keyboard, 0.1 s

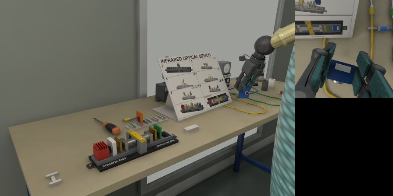R 484 318 1141, -16 92 36, 94 3 35, 39. Camera 433, 0 32 95, 100 0 0

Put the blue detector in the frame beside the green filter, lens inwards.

> a14 r2 s20 e3 x7
